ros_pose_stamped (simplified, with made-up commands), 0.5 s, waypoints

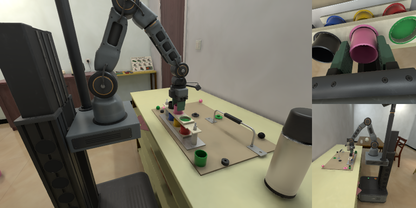R 400 -28 895, 0 0 -100, 0 -100 0, 45. Base. Camera 90 -632 1181, 28 89 -37, 95 -31 -4
pose: {position: {x: 0.4003, y: -0.0282, z: 0.8949}, orientation: {x: -1.000, y: -0.002, z: -0.001, w: 0.002}}
gripper: {position: 0.0452}
base: {forward: 0.0000, left: 0.0000, turn_left: 0.000}

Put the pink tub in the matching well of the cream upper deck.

pose: {position: {x: 0.4006, y: -0.0280, z: 0.8850}, orientation: {x: -1.000, y: 0.000, z: 0.001, w: 0.001}}
gripper: {position: 0.0602}
